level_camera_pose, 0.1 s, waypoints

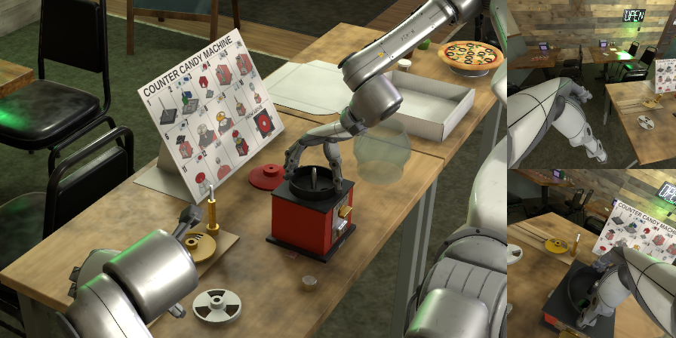R 123 941 1428, -11 98 -19, -86 0 51, 100, tips 9 -6 134, 25 109 136, 7 110 136, -11 107 132. L -154 700 798, 22 84 50, 91 0 -40, 104, tips 9 10 133, 25 -112 135, 6 -113 135, -11 -113 131. Base. Camera 1092, 0 54 84, 100 0 0
R531735607489598481414500551100t500500500i500500500m500500500r500500500 L461675449522584550591500460104t500500500i500500500m500500500r500500500 B500500500

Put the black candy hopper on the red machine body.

R531736607488597481414499551085t497532502i498482503m500489501r501496501
